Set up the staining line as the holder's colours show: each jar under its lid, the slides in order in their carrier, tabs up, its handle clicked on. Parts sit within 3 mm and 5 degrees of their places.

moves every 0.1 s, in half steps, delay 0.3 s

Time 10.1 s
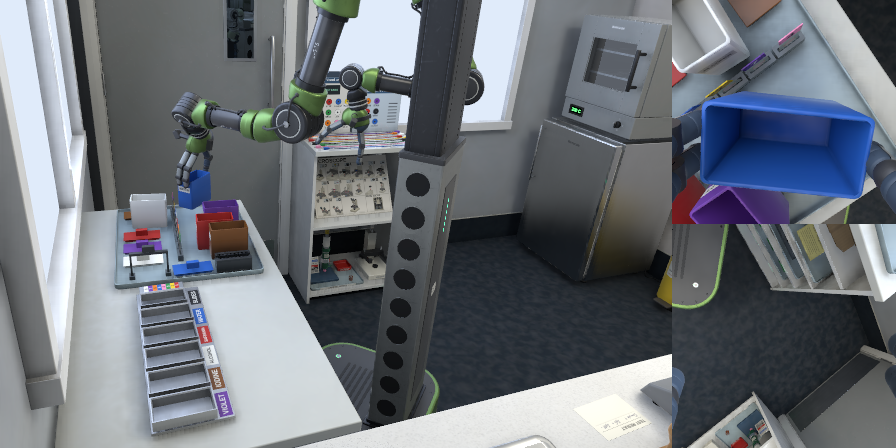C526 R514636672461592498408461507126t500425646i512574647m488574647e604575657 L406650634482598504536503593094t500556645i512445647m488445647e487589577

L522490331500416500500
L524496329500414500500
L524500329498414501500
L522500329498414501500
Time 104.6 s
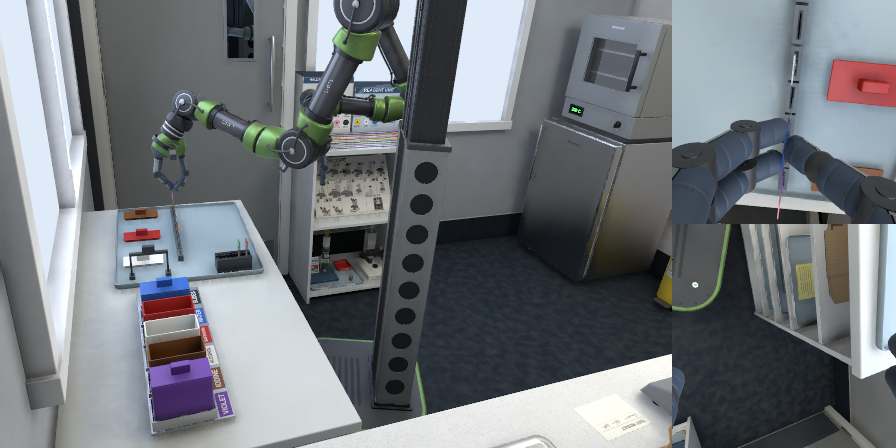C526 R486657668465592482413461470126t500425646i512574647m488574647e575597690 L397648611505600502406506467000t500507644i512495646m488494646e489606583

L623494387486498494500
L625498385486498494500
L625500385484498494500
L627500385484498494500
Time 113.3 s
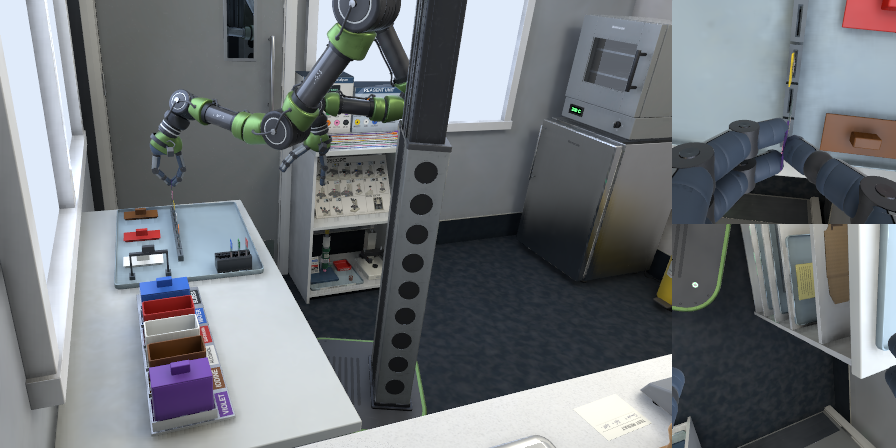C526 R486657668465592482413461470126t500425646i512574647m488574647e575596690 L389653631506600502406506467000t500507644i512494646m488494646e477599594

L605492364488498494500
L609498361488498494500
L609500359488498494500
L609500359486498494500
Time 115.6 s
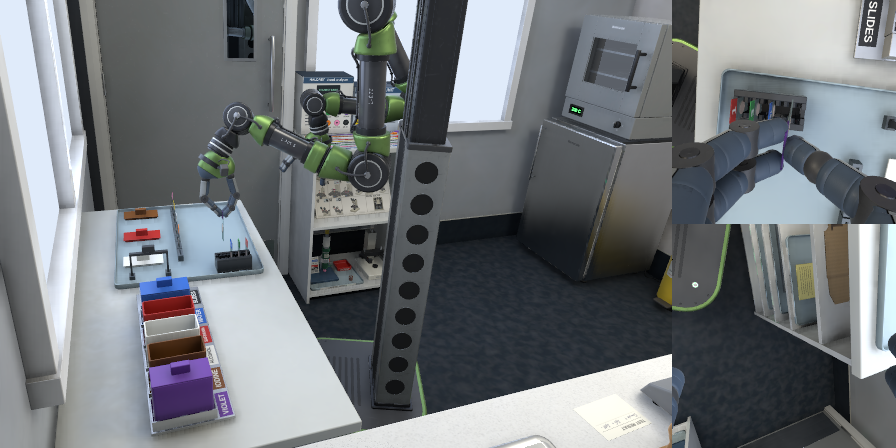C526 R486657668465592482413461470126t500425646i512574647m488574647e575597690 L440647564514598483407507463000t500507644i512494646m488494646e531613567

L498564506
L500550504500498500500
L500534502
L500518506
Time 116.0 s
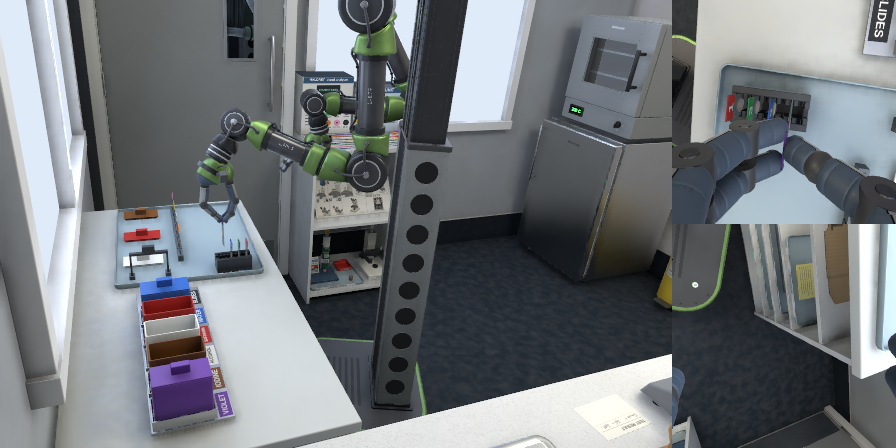C526 R486657668465592482413461470126t500425646i512574647m488574647e575597690 L440653565516597484409509461000t500507644i512494646m488494645e530613567

L500508508502500500500
L502504498514500504500
L506502484526500511500
L509504476530500513500
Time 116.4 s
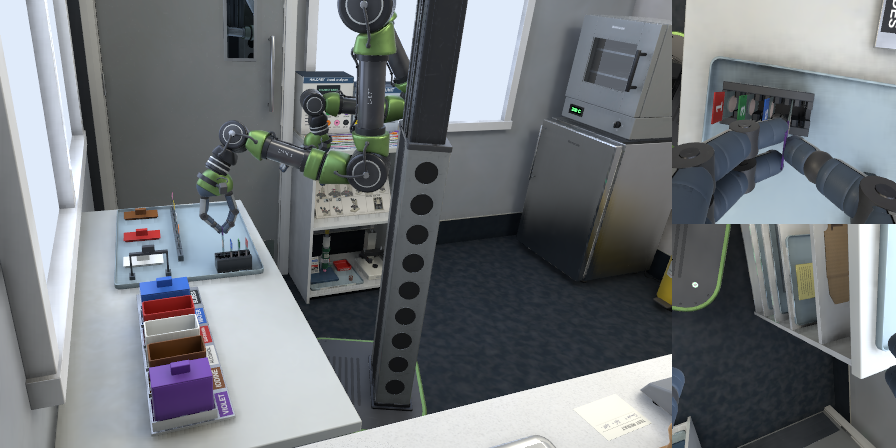C526 R486657668465592482413461470126t500425646i512574647m488574647e575597690 L440660566517597484409509460000t500507644i512494646m488494645e531613567

L511506478526500511500
L506504486518500508500
hold
hold
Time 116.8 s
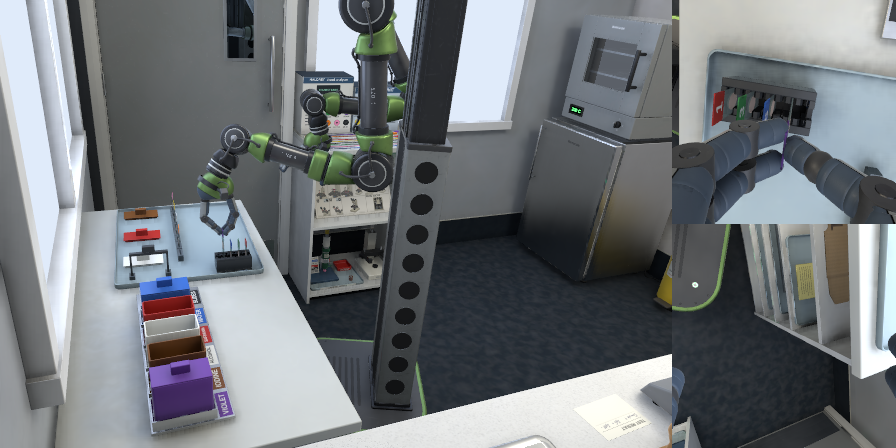C526 R486657668465592482413461470126t500425646i512574647m488574647e575597690 L440661564513599495409510461000t500507644i512494646m488494646e534612568

hold
L500500500
hold
L502506498
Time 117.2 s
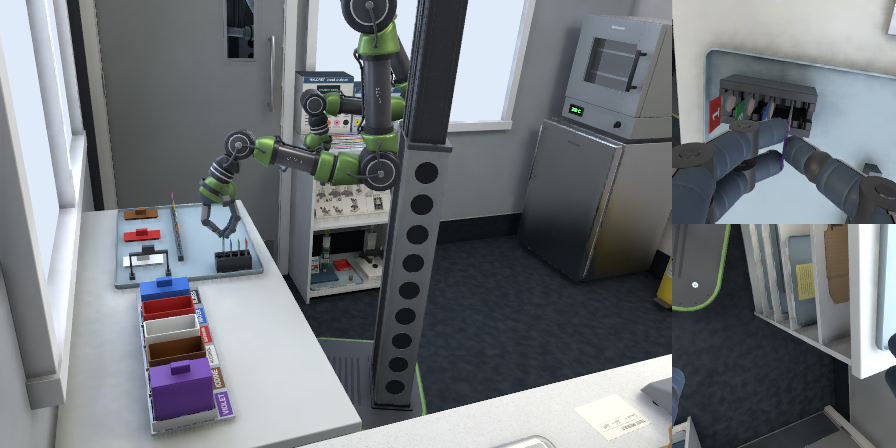C526 R486657668465592482413461470126t500425646i512574647m488574647e575597690 L441661563510600502408510462000t500507644i512494646m488494646e537612569

L502516498502500500500
L502524496
L502526496
L502522496502500500500t500494498i500506498m500505498
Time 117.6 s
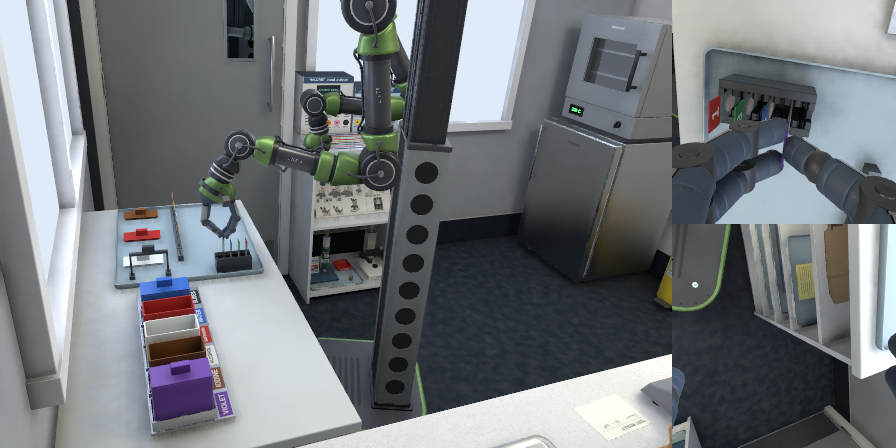C526 R486657668465592482413461470126t500425646i512574647m488574647e575597690 L441662563509600502408510462000t500507644i512494646m488494645e537612569

L502512498t500499500i500501500m500501500
Lt500501500i500499500m500498500
Lt500502500i500498500m500498500
L498482504t500501499
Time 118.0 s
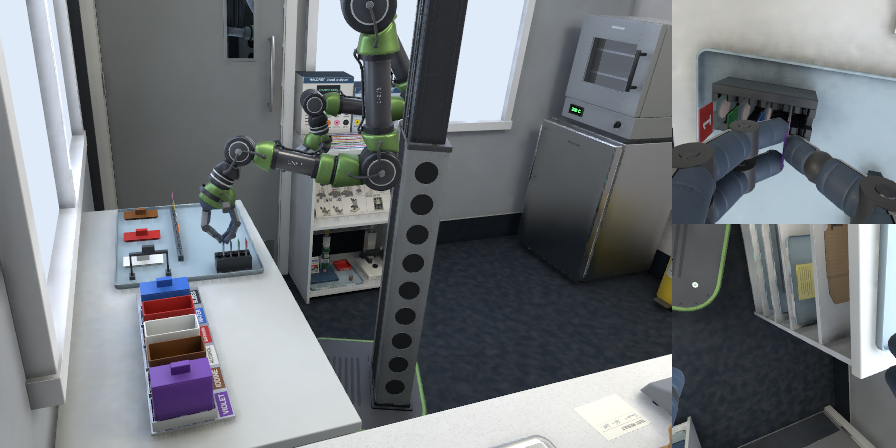C526 R486657668465592482413461470126t500425646i512574647m488574647e575597690 L441665562510599503408510462000t500507644i512494646m488494646e538612569

L494450508
L473434531500500502500t500503500i500497500m500497500
L442446569500502502500
L416468602t500503501i500496500m500497500
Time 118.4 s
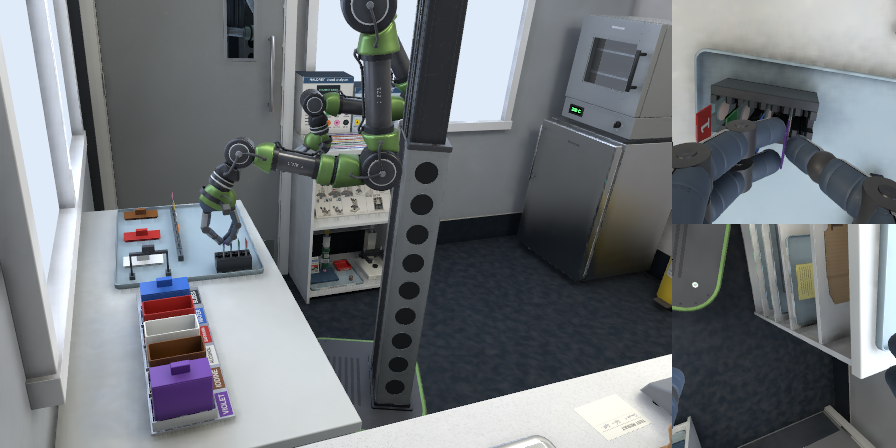C526 R486657668465592482413461470126t500425646i512574647m488574647e575597690 L441665562510599504408510462001t500509645i512492646m488491646e538612569

L399486624500504502500t500503500i500496500m500497500
L393494632t500503500
L393496634500504502500t500502500
L393496634m500499501
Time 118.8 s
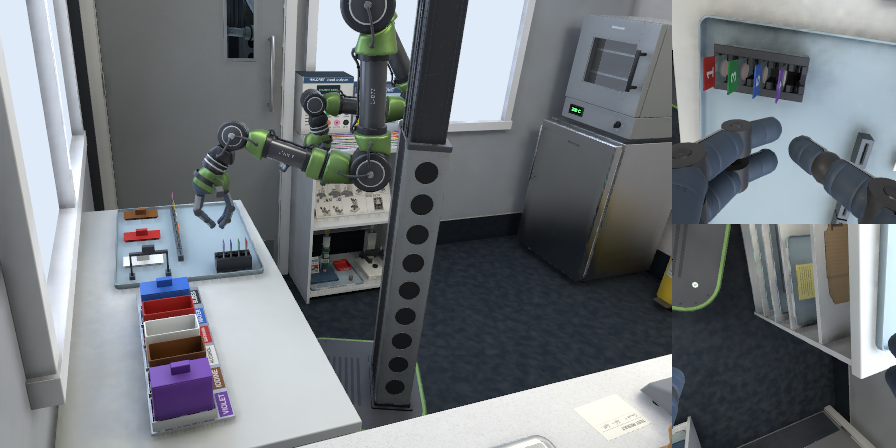C526 R486657668465592482413461470126t500425646i512574647m488574647e575597690 L434657571509600503408509463006t500512645i512489646m488489646e530613568

L395496632500504502500
L395498632
L395498632500504504500
L403510620
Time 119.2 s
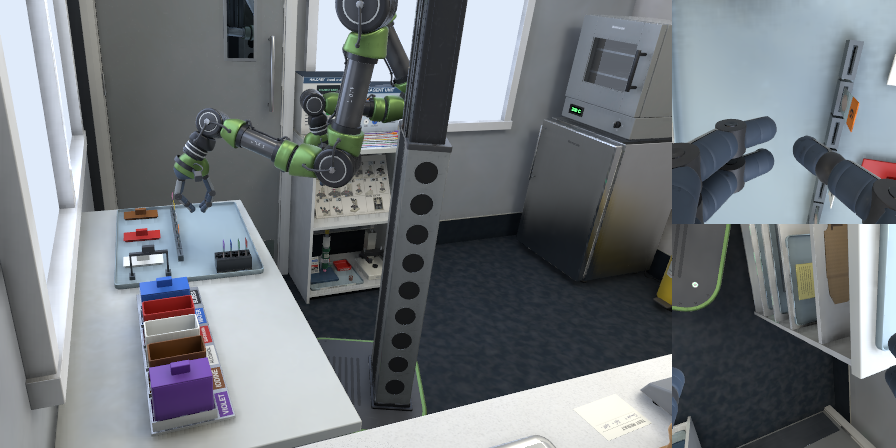C526 R486657668465592482413461470126t500425646i512574647m488574647e575597690 L414656595508600503407509464011t500515645i512486646m488486646e504611575

L422532596
L448540565
L475530535
hold
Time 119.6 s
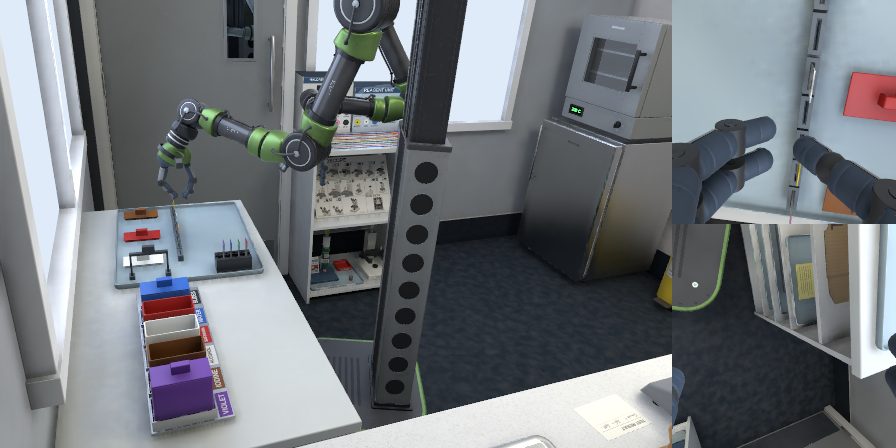C526 R486657668465592482413461470126t500425646i512574647m488574647e575597690 L397657616507600502406508466011t500515645i512486646m488486647e486605586

L500504502
hold
hold
L502514498502502502500
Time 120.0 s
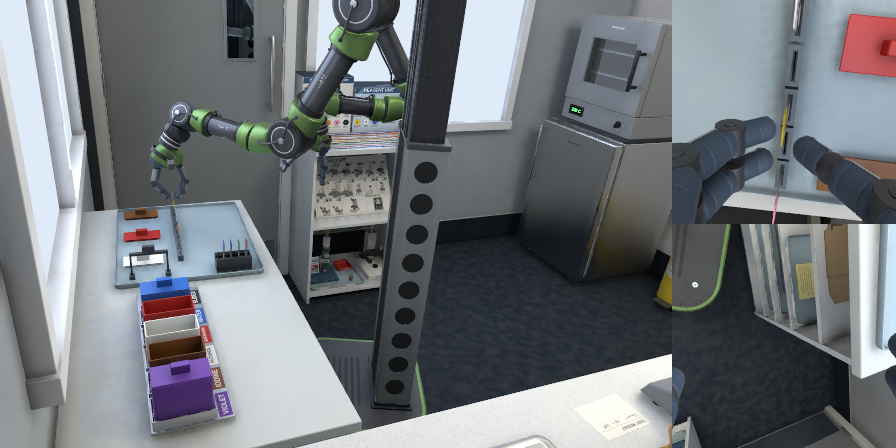C526 R486657668465592482413461470126t500425646i512574647m488574647e575596690 L392662622507600502406507466011t500515645i512486646m488486647e482602588

L506528498
L506532498
L506528498t500497501i500504500m500505500
L504520498i500505500m500506500
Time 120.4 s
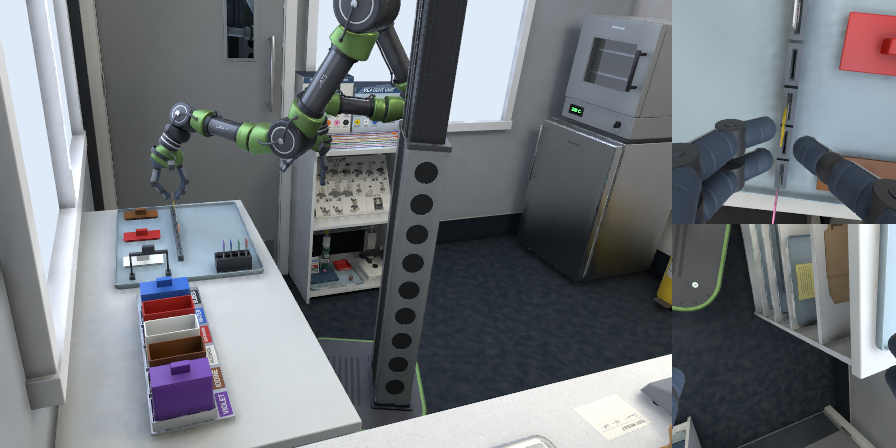C526 R486657668465592482413461470126t500425646i512574647m488574647e575597690 L392663622506600503406507467011t500515645i512486646m488486647e482603588

L502514498t500496500
Lt500495500i500505500m500506500
Lt500495500i500505500m500505500
Lt500495500i500505500
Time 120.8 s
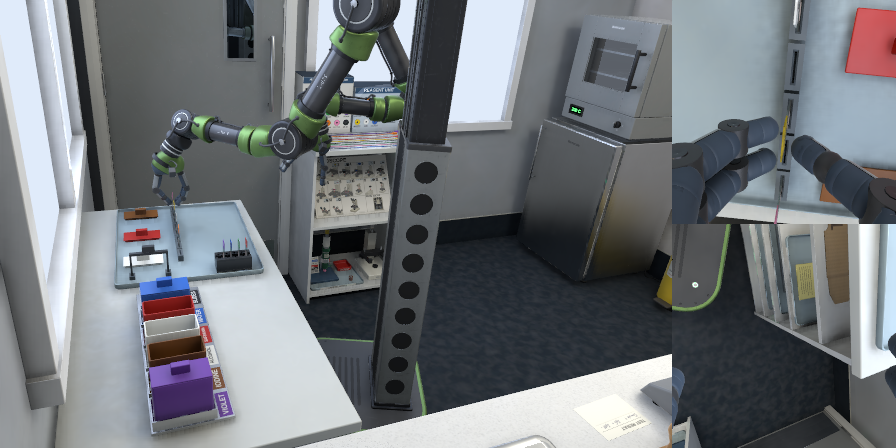C526 R486657668465592482413461470126t500425646i512574647m488574647e575597690 L392668622506600503406507467006t500513646i512489647m488489647e483603588

Lt500497498i500502499m500503498
Lt500491495i500506497m500508496
Lt500486492i500510494m500512494
Lt500486492i500511494m500512494
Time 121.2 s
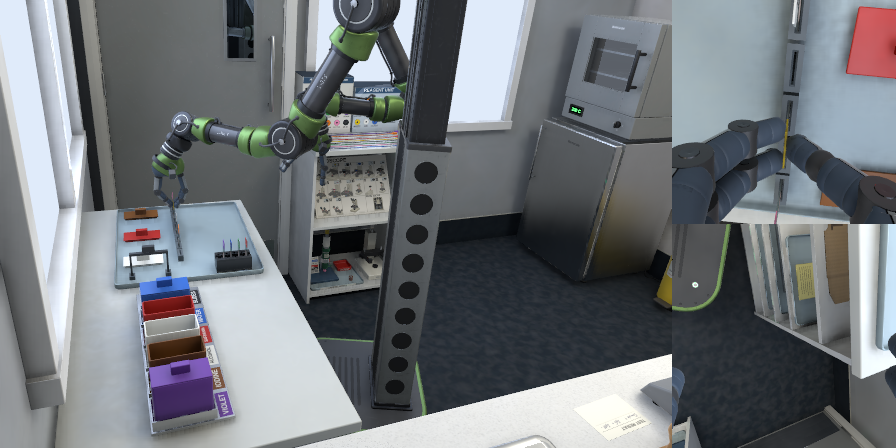C526 R486657668465592482413461470126t500425646i512574647m488574647e575597690 L392669622506600503406507467000t500509646i512493647m488494648e482603588

Lt500486493i500511495m500513494
L504498498
hold
hold
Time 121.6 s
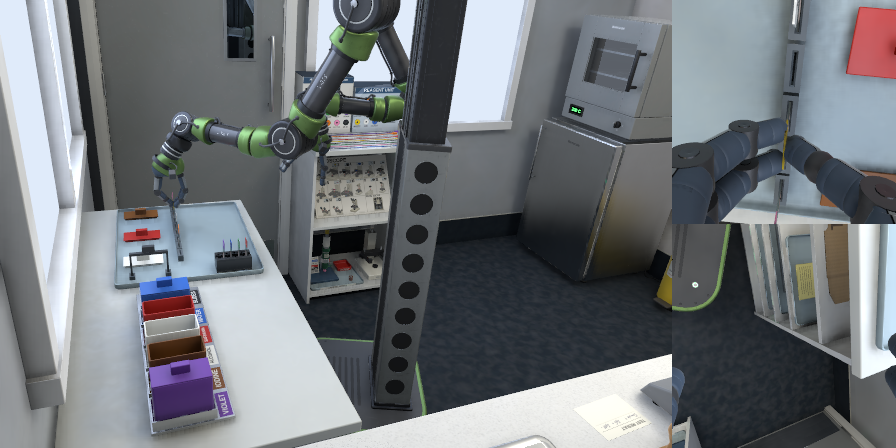C526 R486657668465592482413461470126t500425646i512574647m488574647e575597690 L392669622506600503406507467000t500507644i512494646m488495646e482603588

L502498498
hold
hold
L502476498
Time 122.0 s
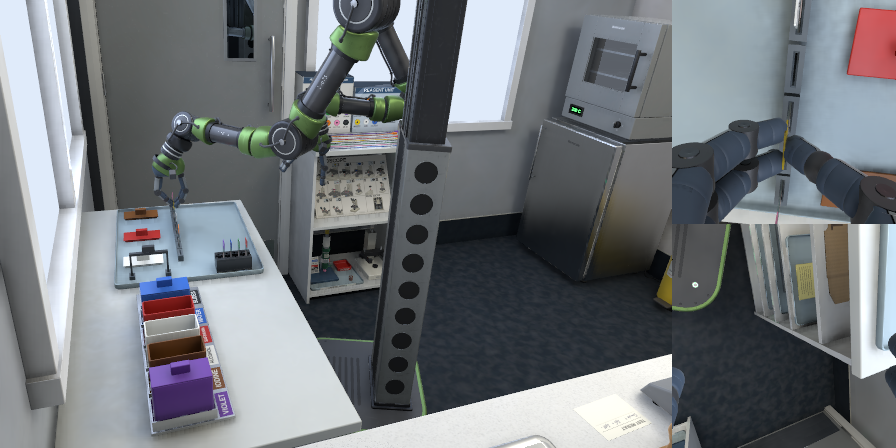C526 R486657668465592482413461470126t500425646i512574647m488574647e575597690 L392669622506600503406507467000t500507644i512494646m488495646e483603588

L502450498
L506416494
L514394488498500500500
L535384469496500498500
L559388447494500498500
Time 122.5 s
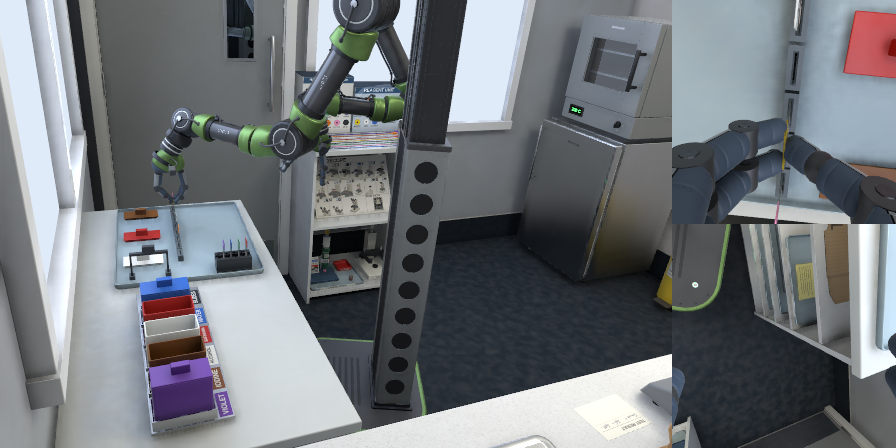C526 R486657668465592482413461470126t500425646i512574647m488574647e575597690 L392664622506600503406507467000t500507644i512494646m488495646e483603588

L586414424492498496500
L604440408490498496500
L616468399490498494500
L621486395488498494500
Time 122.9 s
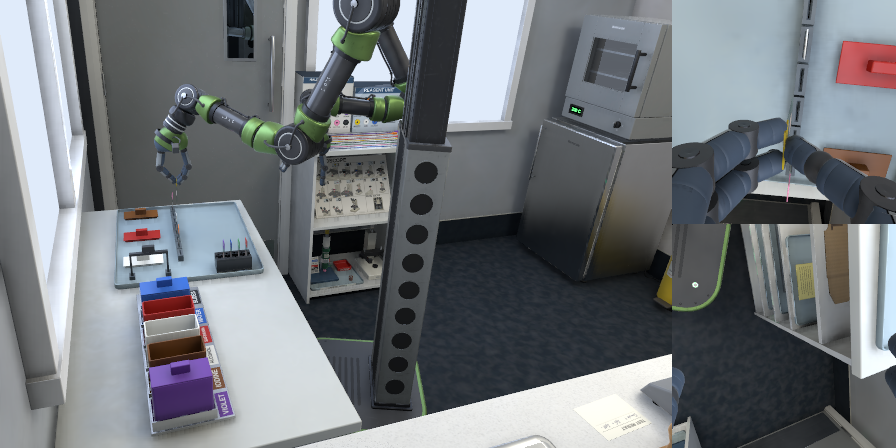C526 R486657668465592482413461470126t500425646i512574647m488574647e575596690 L400645615506600500406506467000t500507644i512494646m488495646e489606584

L621496395488498496500
L621498395488498496500
L621500395488498496500
L621500393488500494500
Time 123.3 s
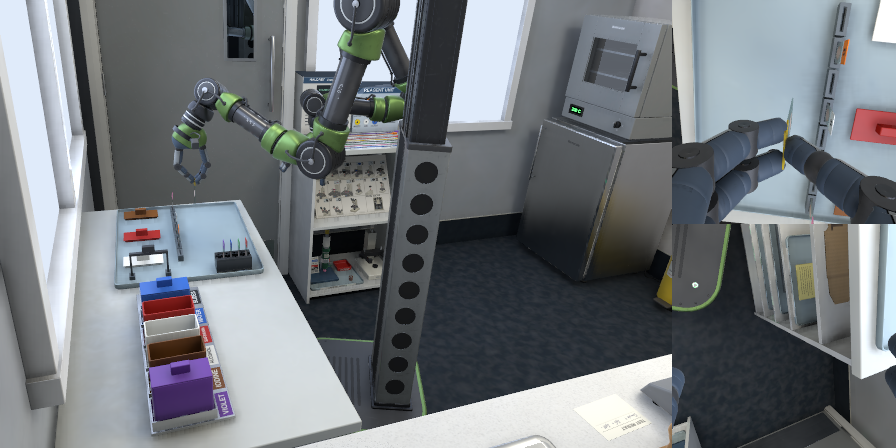C526 R486657668465592482413461470126t500425646i512574647m488574647e575597690 L416641600508600496406506465000t500507644i512494646m488495646e501611578

L621500395488500494500
L616504399488498494500
L598524416490498496500
L573540438
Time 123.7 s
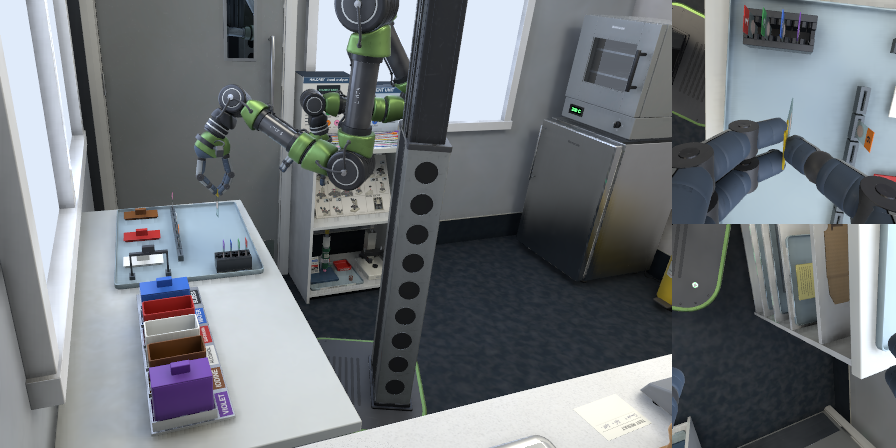C526 R486657668465592482413461470126t500425646i512574647m488574647e575597690 L435641583511599490407506464000t500507644i512494646m488495646e520613569

L543538463494500498500
L520524480t500487494i500512494
hold
hold
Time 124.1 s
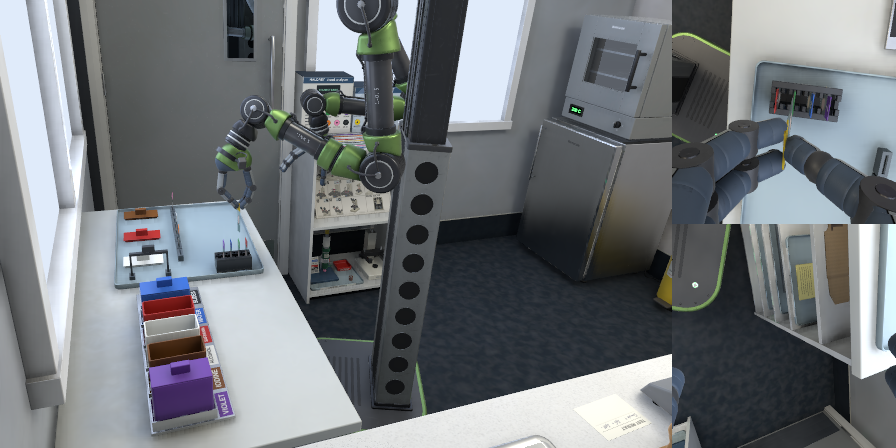C526 R486657668465592482413461470126t500425646i512574647m488574647e575597690 L451645570513598485407506463000t500507644i512494646m488495646e539612564

hold
hold
hold
hold
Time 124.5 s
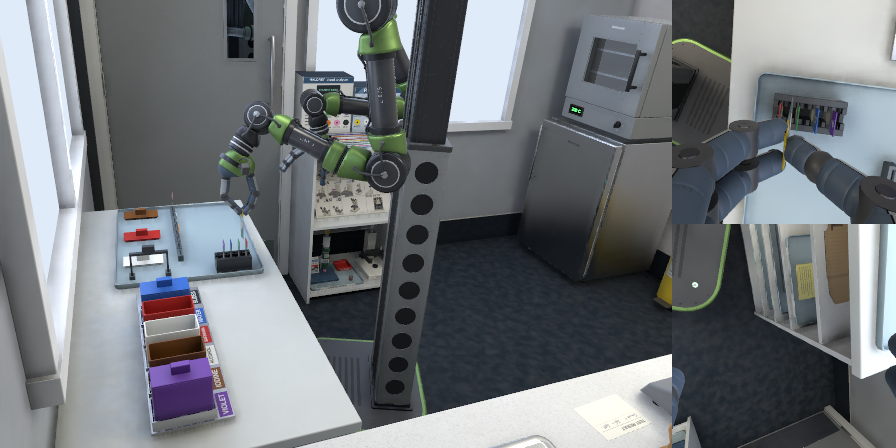C526 R486657668465592482413461470126t500425646i512574647m488574647e575597690 L452647568513598484407506463000t500507644i512494646m488495646e543611564

L500500502
hold
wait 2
L498502506502504496500
L494506512502510494500
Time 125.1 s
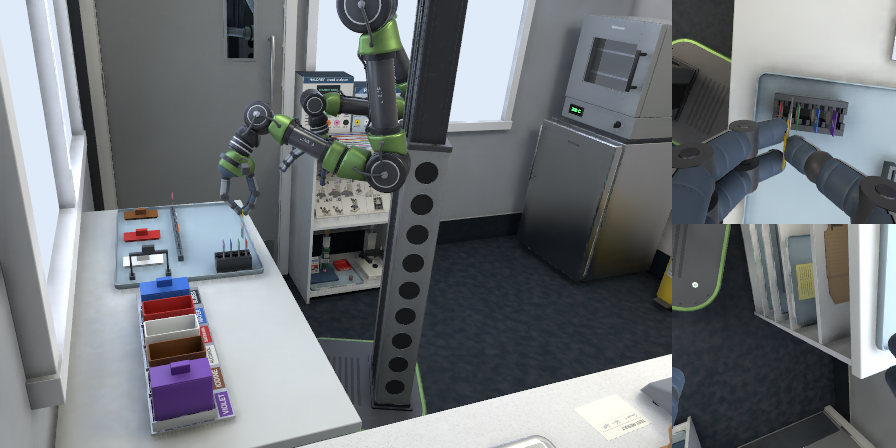C526 R486657668465592482413461470126t500425646i512574647m488574647e575597690 L452647568513598484407507463000t500507644i512494646m488495646e542611564

L494526512502510494500
L496546508502506496500
L500562504
L502564500
L502550500
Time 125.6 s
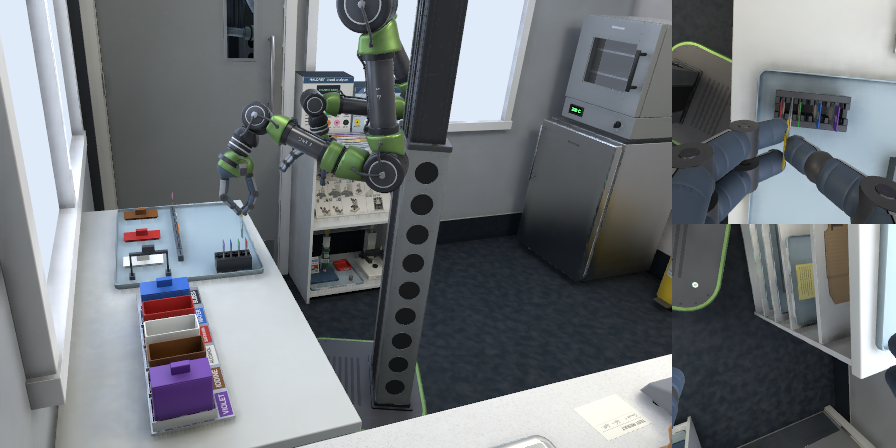C526 R486657668465592482413461470126t500425646i512574647m488574647e575597690 L451648570515598484406509467000t500507644i512494646m488495646e541611564

L502534500
L498518506
L498508508502500502500
L500504498514500504500
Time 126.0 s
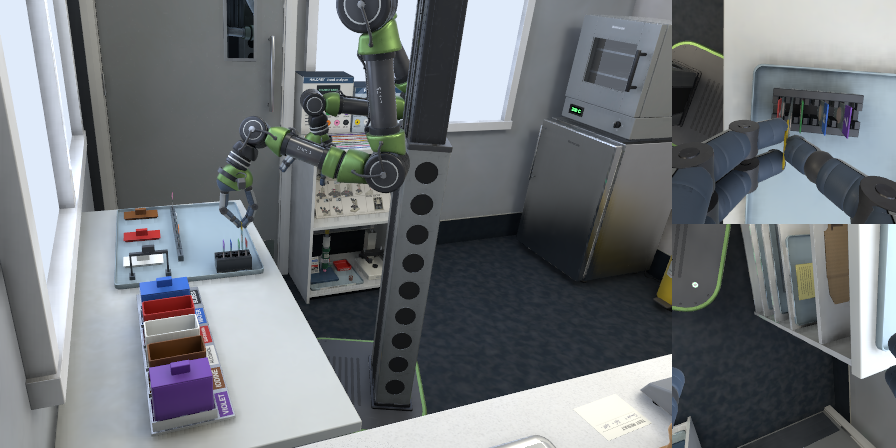C526 R486657668465592482413461470126t500425646i512574647m488574647e575597690 L451658570516597484406510468000t500507644i512494646m488495646e542611564

L506502486526500509500
L509504478530500511500
L511506478526500511500
L506504484518500508500
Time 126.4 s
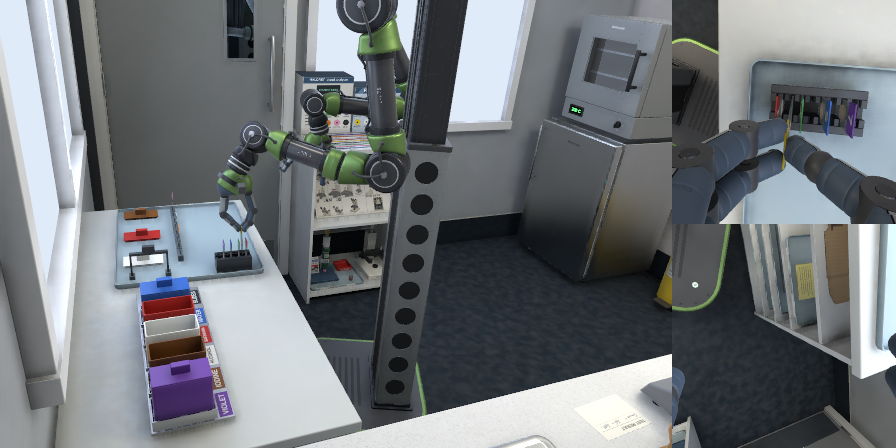C526 R486657668465592482413461470126t500425646i512574647m488574647e575597690 L451660571515598486406510468000t500507644i512494646m488495646e542611564

hold
hold
hold
hold
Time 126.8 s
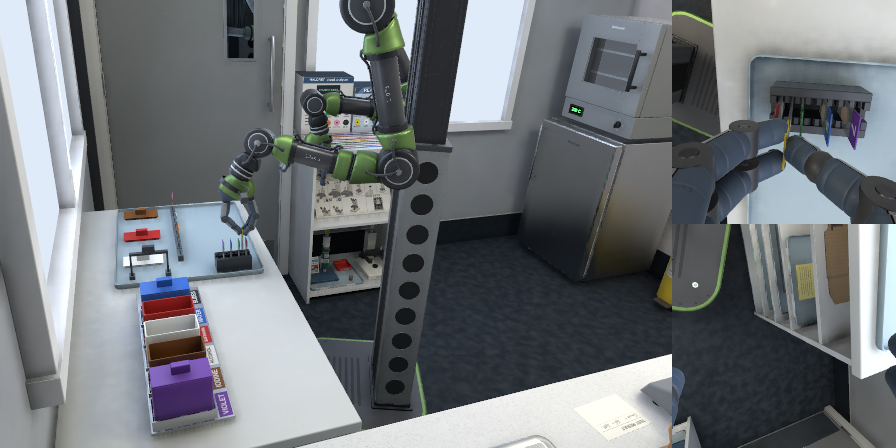C526 R486657668465592482413461470126t500425646i512574647m488574647e575597690 L452661568510599501405510470000t500507644i512494646m488495646e549609567

hold
L502508498
L502516498502500500500
L502520496
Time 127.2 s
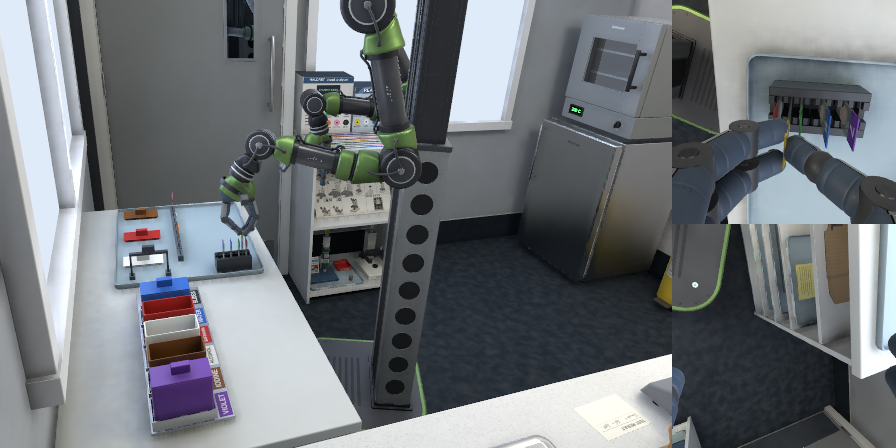C526 R486657668465592482413461470126t500425646i512574647m488574647e575597690 L452661568509600503405509470000t500507644i512494646m488495646e550609567

L500518496t500490495i500508496m500510495
L500512498502500500500t500497499i500503499m500503499
Lt500501500i500499500m500499500
L500500500t500502500i500498500m500498500
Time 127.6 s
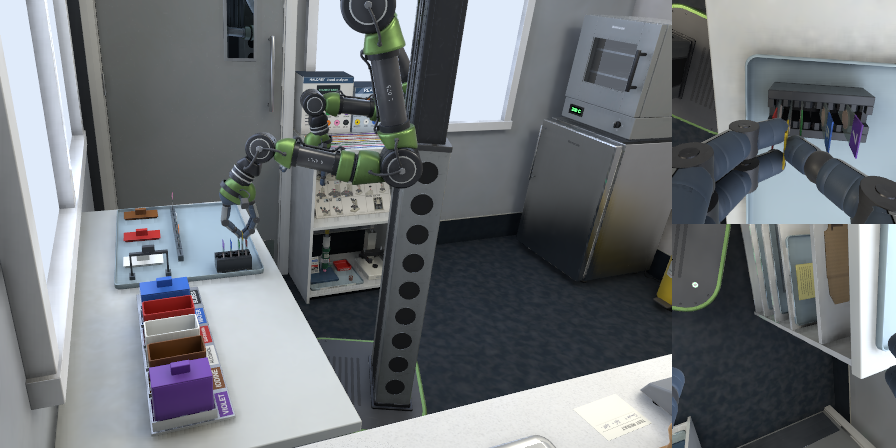C526 R486657668465592482413461470126t500425646i512574647m488574647e575597690 L452664567509600503405510470000t500507644i512494646m488495646e550609568

L498496504t500500499i500500499m500500499
L482480520t500501500i500500499m500499500
L461464543t500505500i500495500m500493500
L432464574500498502500t500507501i500493501m500492500
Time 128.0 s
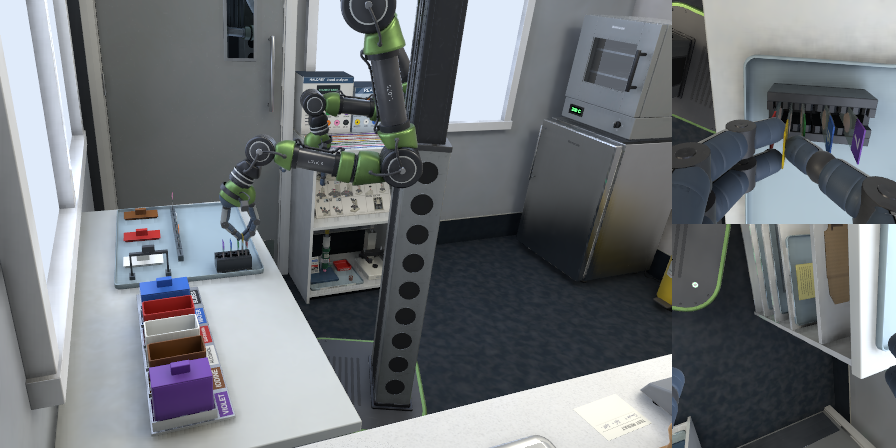C526 R486657668465592482413461470126t500425646i512574647m488574647e575597690 L452664567509599504405510470000t500509645i512492646m488493647e550609568

L408476602m500494500
L391490619t500502501i500498501m500498500
L385496629
L383498631500498502500
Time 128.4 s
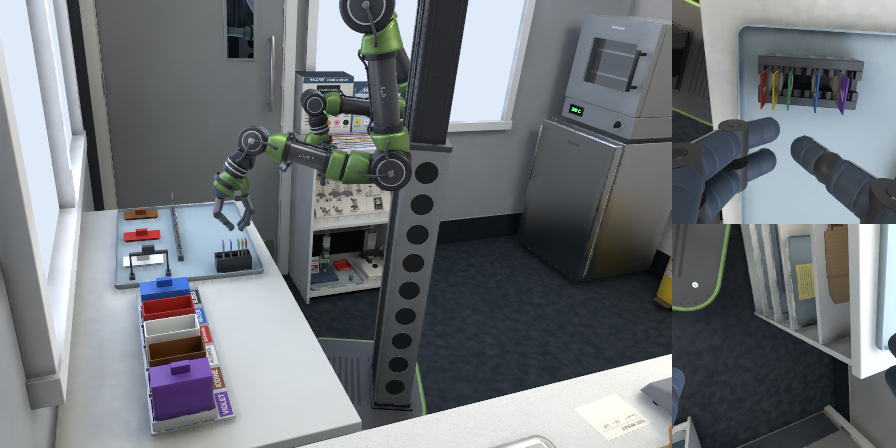C526 R486657668465592482413461470126t500425646i512574647m488574647e575597690 L443660577508600504405509469011t500515645i512487646m488486647e540611566

L383498631
L385498631
L385496631500498502500
L385496629
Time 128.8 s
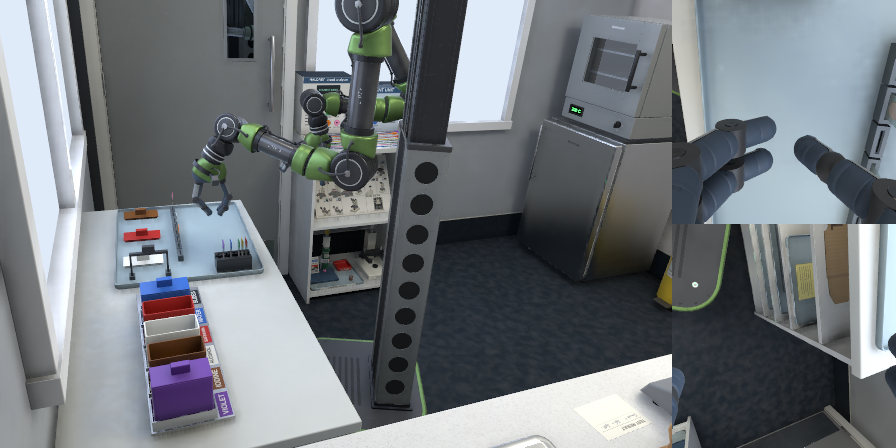C526 R486657668465592482413461470126t500425646i512574647m488574647e575597690 L424660598508600503406509468012t500515646i512486647m488486647e516613571

L385496629
L385498629500498502500
L387498625
L401508612
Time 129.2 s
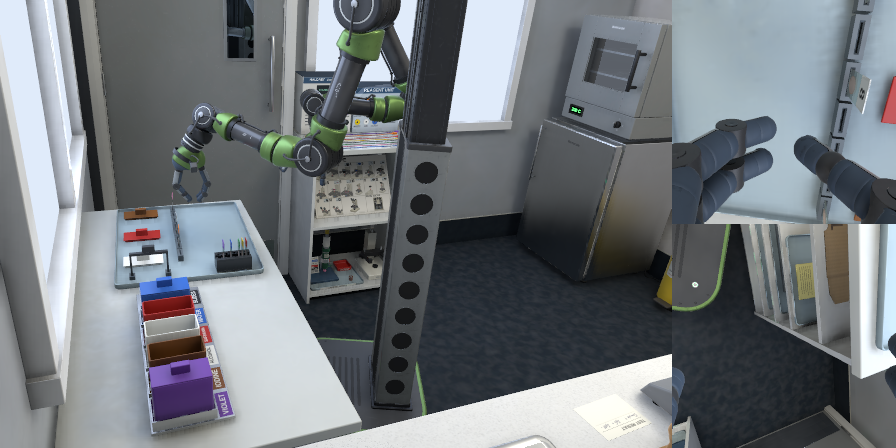C526 R486657668465592482413461470126t500425646i512574647m488574647e575597690 L407659616508600503406508468012t500515646i512486647m488486647e499610580

L420518590
L451518557
L477510527
L494504506500500502500
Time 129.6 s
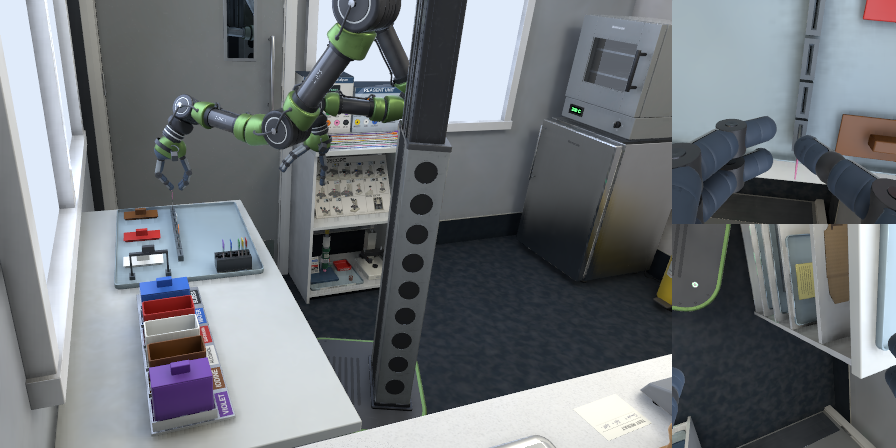C526 R486657668465592482413461470126t500425646i512574647m488574647e575597690 L389660636508600503406508467012t500515646i512486647m488486647e478598595

hold
hold
L502498498
hold
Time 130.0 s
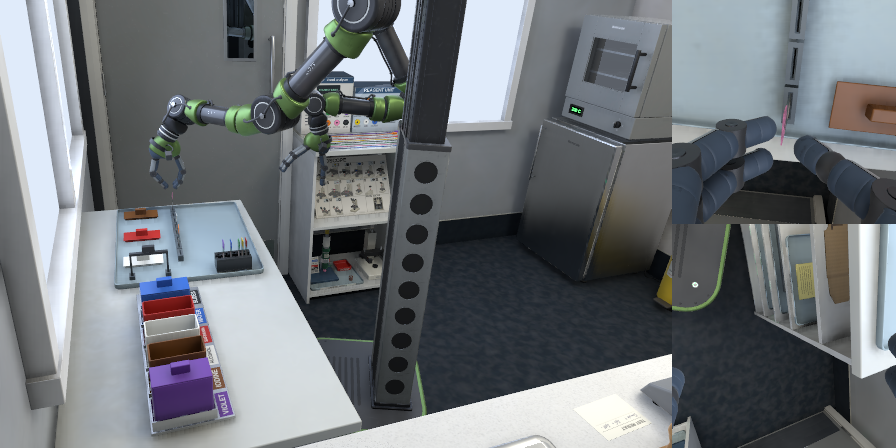C526 R486657668465592482413461470126t500425646i512574647m488574647e575596690 L385662642507600502406507467012t500515646i512486647m488486647e470591601

L504500500
L506514498
L508526498500500502500
L508532498
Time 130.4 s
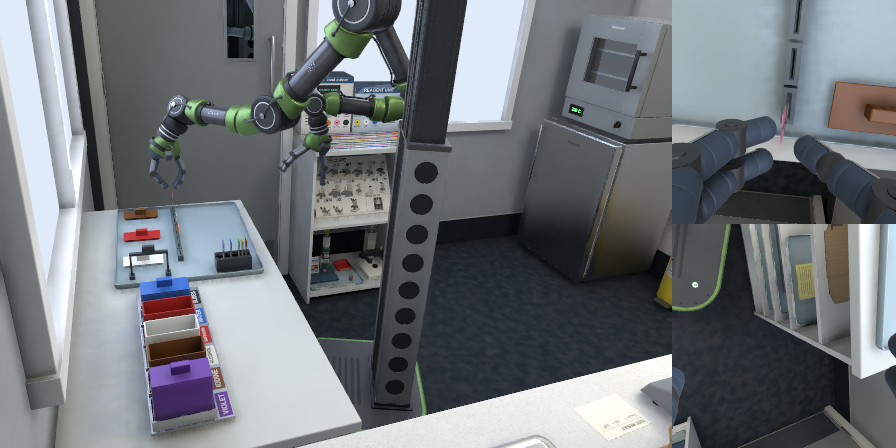C526 R486657668465592482413461470126t500425646i512574647m488574647e575596690 L385662642507600502406507467012t500515646i512486647m488486647e470591601

L506528498t500495500i500505500m500504500
L504520498t500494500m500505500
L502512498t500494500i500506500m500505500
Lt500494500i500506500m500505500
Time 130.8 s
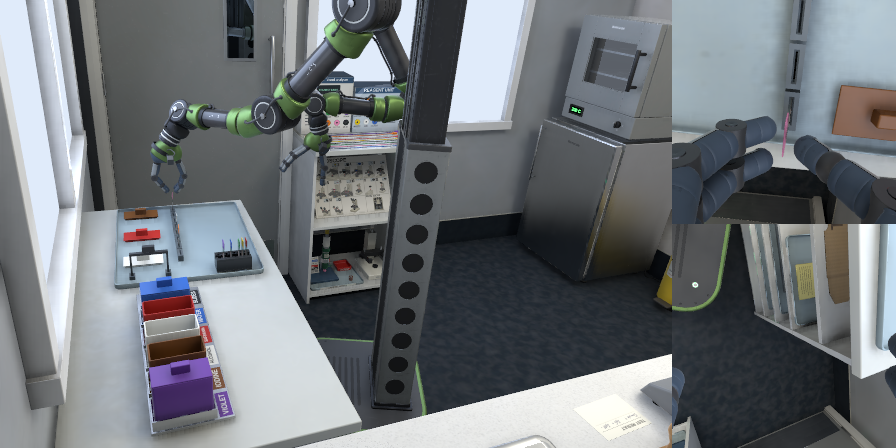C526 R486657668465592482413461470126t500425646i512574647m488574647e575596690 L385667642506600502406507467010t500514646i512487647m488487647e470591601

L502502498t500495500m500505500
Lt500498499i500502499m500501500
Lt500493497i500506497m500504498
Lt500488493i500510494m500509495
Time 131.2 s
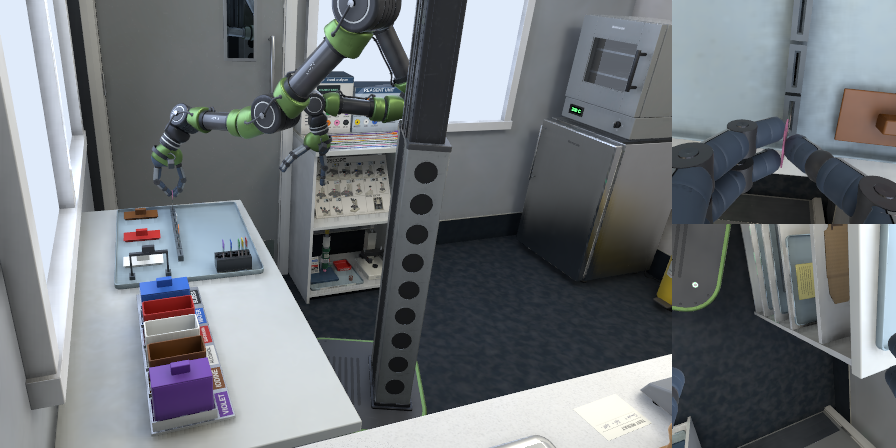C526 R486657668465592482413461470126t500425646i512574647m488574647e575596690 L385668642506600502406506467000t500508646i512493648m488492647e470591602

Lt500485491i500513493m500511494
hold
Lm500511495
L502496498t500486493
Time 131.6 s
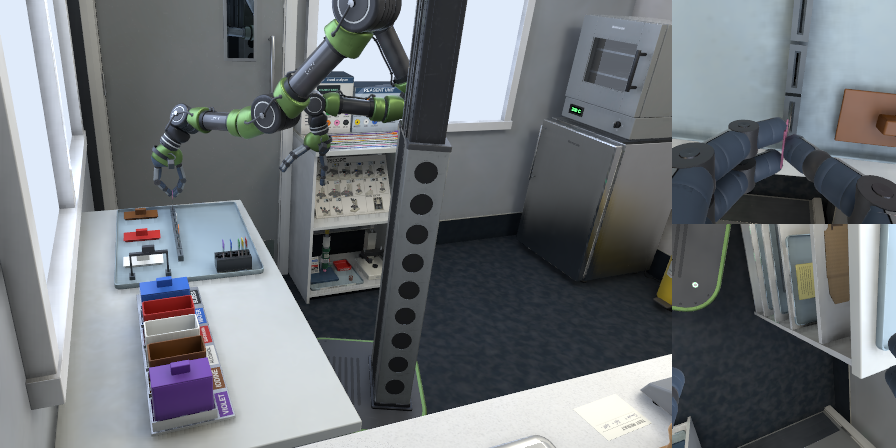C526 R486657668465592482413461470126t500425646i512574647m488574647e575596690 L386669642506600502406507467000t500507645i512493646m488493646e470591602

Li500513495
hold
hold
L502476498
L502450496
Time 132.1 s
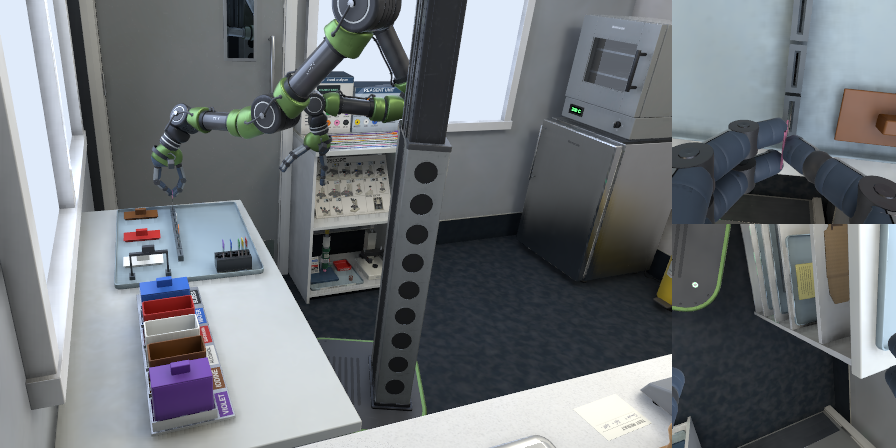C526 R486657668465592482413461470126t500425646i512574647m488574647e575596690 L385669642506600502406506467000t500506644i512494646m488493646e470591602

L506416492
L516394482
L537388457498500498500
L562400429494500498500
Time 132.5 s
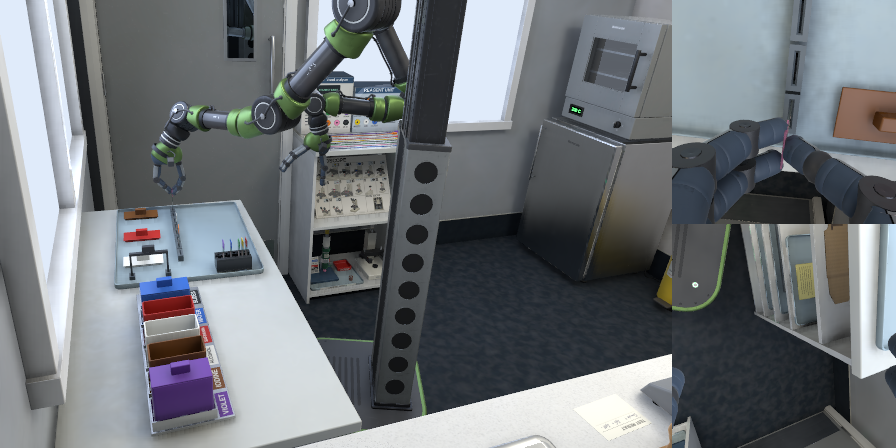C526 R486657668465592482413461470126t500425646i512574647m488574647e575596690 L385664642506600502406506467000t500506644i512494646m488493646e471592600

L582428402492500496500
L595458386490500496500
L603480378490500496500
L605492374490500496500
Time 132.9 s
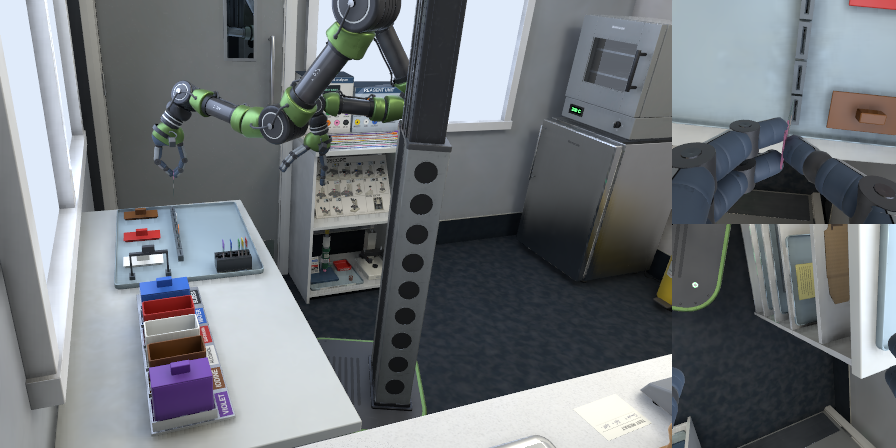C526 R486657668465592482413461470126t500425646i512574647m488574647e575596690 L390649637506600501406506467000t500506644i512494647m488493646e477597596

L605498374490500496500
L605500374490500496500
L605500374490500496500
L607500374490500496500
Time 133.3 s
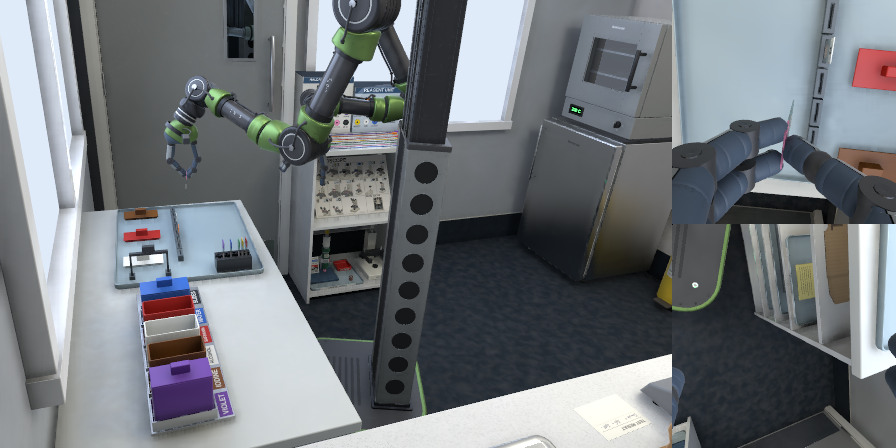C526 R486657668465592482413461470126t500425646i512574647m488574647e575597690 L405644618507600497406506466000t500506644i512494647m488493646e491607585

L605500376488500496500
L605500376488500496500
L605500378488500496500
L601500380490498496500
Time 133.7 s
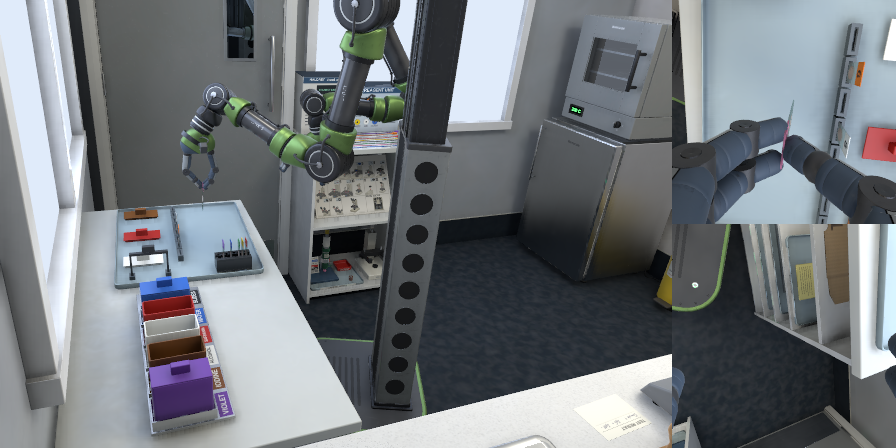C526 R486657668465592482413461470126t500425646i512574647m488574647e575597690 L422644598509599492406506466000t500506644i512494647m488493646e509612575

L586510398492498496500
L568520422492500496500
L541520453494500498500
L521512476
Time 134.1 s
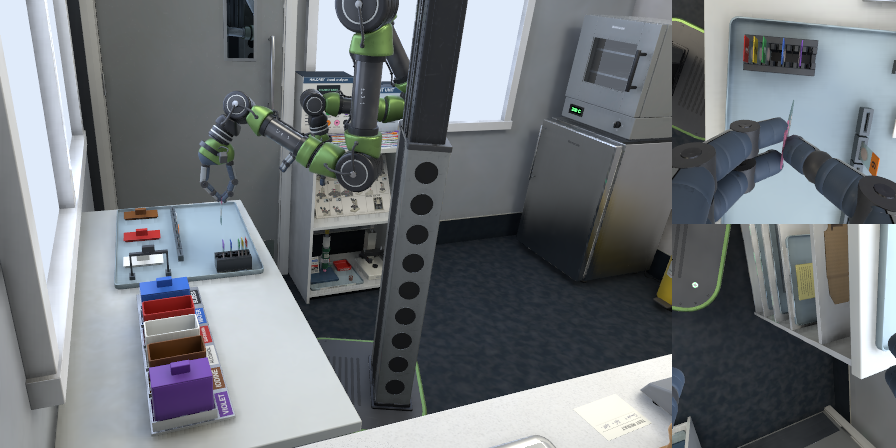C526 R486657668465592482413461470126t500425646i512574647m488574647e575597690 L439644577511598486406506466000t500506644i512494647m488493646e528613567

hold
hold
hold
hold
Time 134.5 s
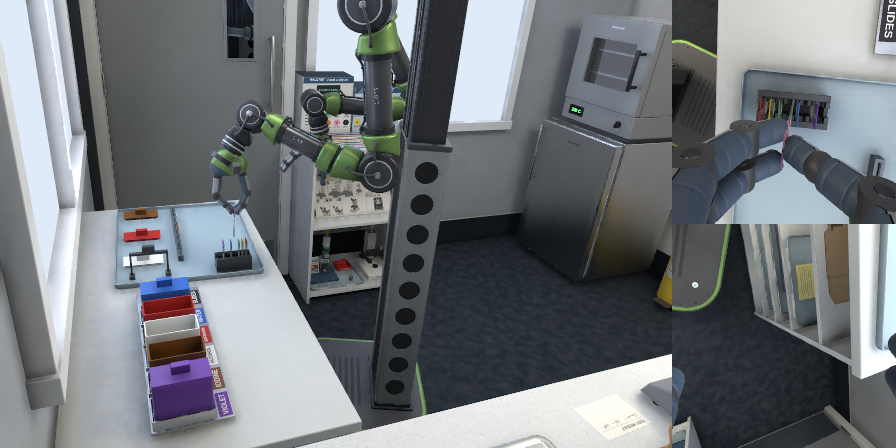C526 R486657668465592482413461470126t500425646i512574647m488574647e575597690 L447646567513598483406506465000t500506644i512494647m488493646e538612565

hold
Lt500486494i500513494
L500502502
hold
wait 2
